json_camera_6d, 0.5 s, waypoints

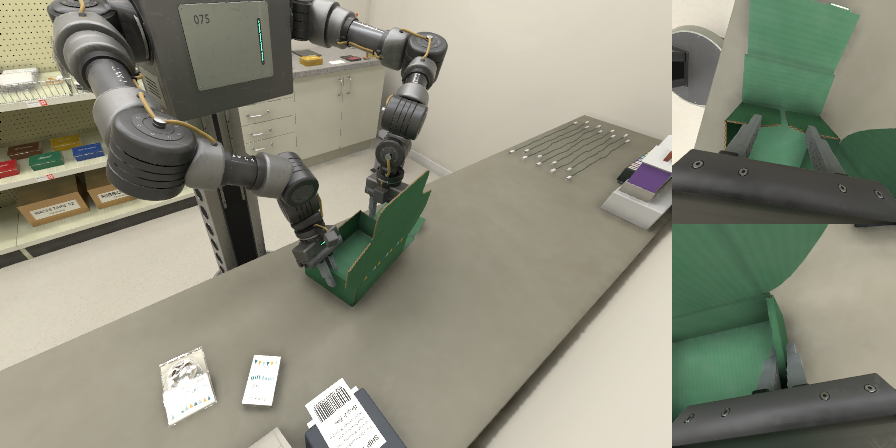R -6 133 723, 36 86 37, -62 51 -59, 9. L 132 -16 845, -2 77 63, 77 42 -49, 61. Camera 630, 4 -75 -66
{"right": {"position": [-0.006, 0.133, 0.723], "rotation": [0.697, 0.015, -0.717, -0.621, 0.513, -0.592], "gripper": 0.009}, "left": {"position": [0.132, -0.016, 0.845], "rotation": [0.643, -0.474, 0.602, 0.766, 0.419, -0.488], "gripper": 0.061}}

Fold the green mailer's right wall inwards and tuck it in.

{"right": {"position": [-0.007, 0.146, 0.732], "rotation": [0.698, 0.016, -0.716, -0.632, 0.483, -0.606], "gripper": 0.006}, "left": {"position": [0.133, -0.007, 0.854], "rotation": [0.647, -0.481, 0.592, 0.763, 0.420, -0.492], "gripper": 0.063}}
